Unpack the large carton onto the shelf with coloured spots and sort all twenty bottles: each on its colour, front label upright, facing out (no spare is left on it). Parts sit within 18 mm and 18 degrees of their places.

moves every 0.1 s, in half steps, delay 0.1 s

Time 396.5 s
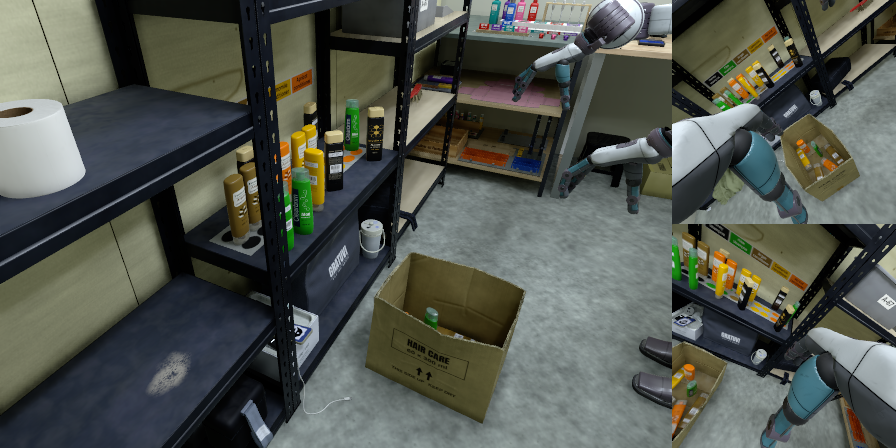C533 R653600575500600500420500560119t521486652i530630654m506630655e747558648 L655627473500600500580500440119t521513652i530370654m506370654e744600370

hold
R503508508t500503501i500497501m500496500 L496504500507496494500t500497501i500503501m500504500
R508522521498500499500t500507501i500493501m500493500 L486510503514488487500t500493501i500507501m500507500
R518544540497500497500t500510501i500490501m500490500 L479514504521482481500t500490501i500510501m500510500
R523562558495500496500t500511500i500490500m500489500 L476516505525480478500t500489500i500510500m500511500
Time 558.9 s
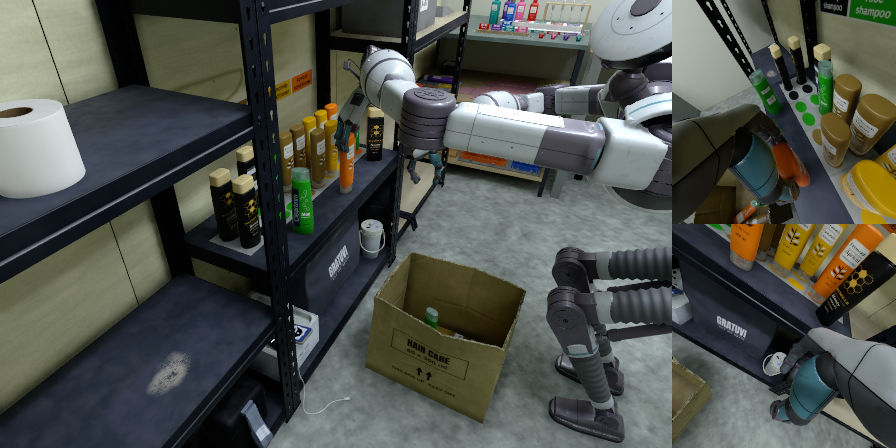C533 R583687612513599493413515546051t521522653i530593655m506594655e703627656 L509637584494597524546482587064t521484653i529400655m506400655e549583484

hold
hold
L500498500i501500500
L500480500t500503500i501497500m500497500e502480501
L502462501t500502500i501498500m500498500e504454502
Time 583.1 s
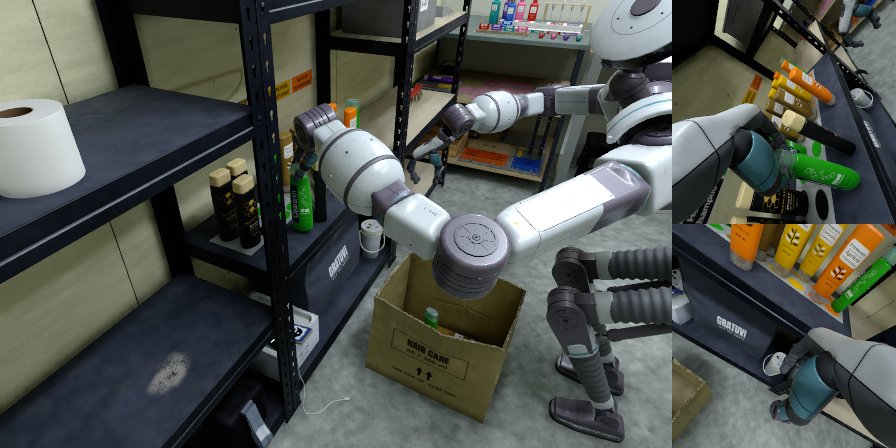C533 R583687612513599493413515546051t521522653i530593655m506594655e703627656 L473633521459589518493517402025t521465653i530420654m506419654e557612397

L449490548497456501500
L441492555499448502500
L439496556499446502500e471486577
L439496556501444503500e473488584
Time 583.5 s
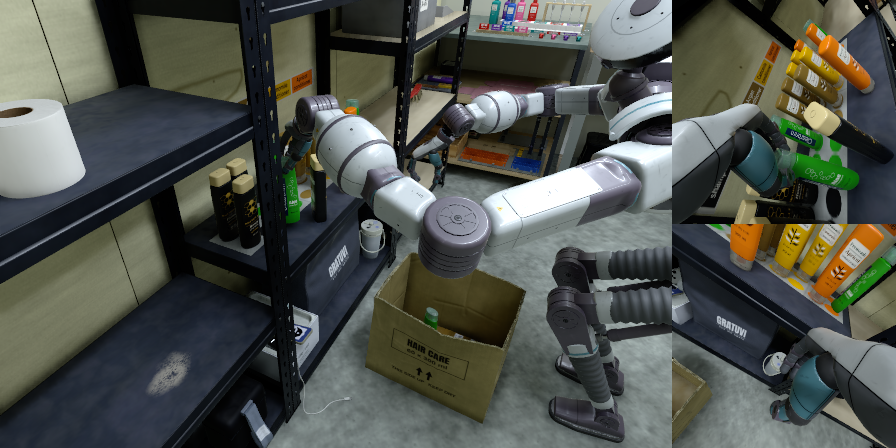C533 R583687612513599493413515546051t521522653i530593655m506594655e703627656 L462631530456590504524516404025t521465653i530420654m506419654e552610408

L441494555501444503500e476492592
L445494553500444504500e479494600
L447492551500444504500t504469489e482490608
L450496550498444504500e486486618
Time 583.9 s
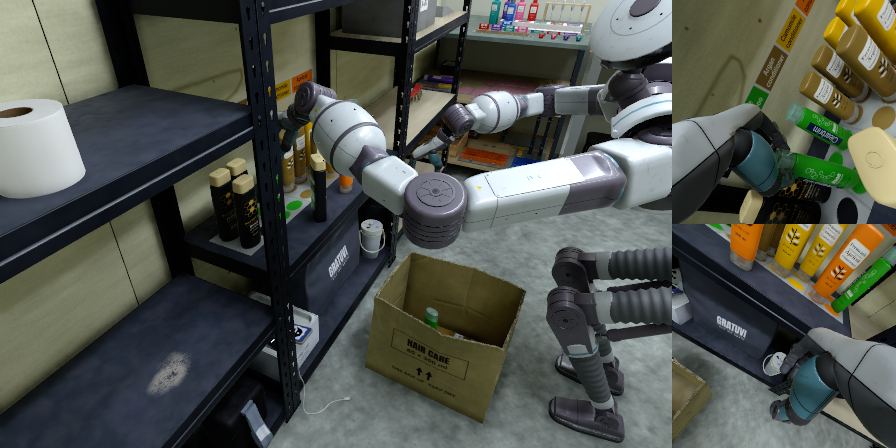C533 R583687612513599493413515546051t521522653i530593655m506594655e703627656 L450631540458590487559516420025t521465653i530420654m506419654e546607428

L452498551499444502500e492482629
L459504545497450501500e500484622
L469506537497460501500e503484604
L481508524497474503500
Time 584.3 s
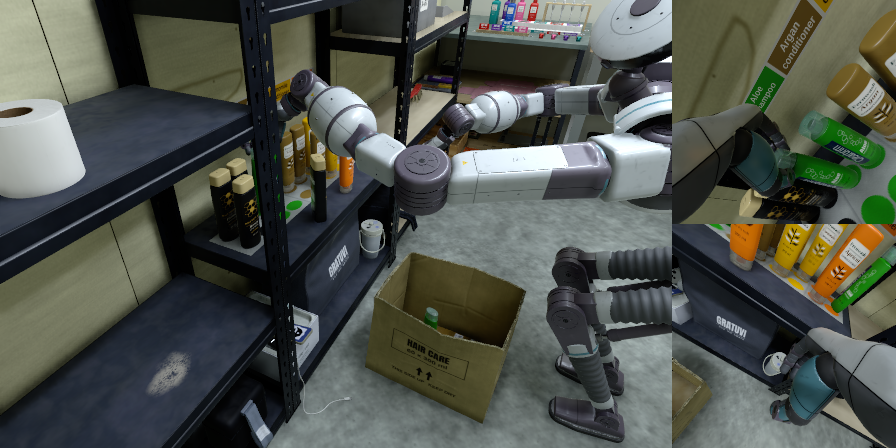C533 R583687612513599493413515546051t521522653i530593655m506594655e703627656 L441632549466590472583515447025t522465653i530420654m506419654e544604453

L488502512498486504500
L496500505
hold
hold
